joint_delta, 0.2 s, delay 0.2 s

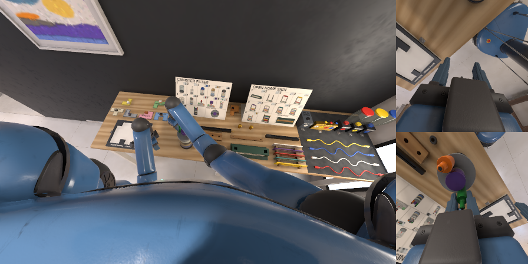R joints -44 37 61 0 -98 166, 487 180 221, 0 1 -100, -85 53 0, 23. L joints 18 -8 120 0 -112 -69, 362 305 201, 0 0 -100, -78 -62 0, 56. Torso joints 791. Base. Camera 93 8 947, 46 6 -89, 13 -99 0

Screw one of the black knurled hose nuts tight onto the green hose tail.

R502502498503496504511 B500500500
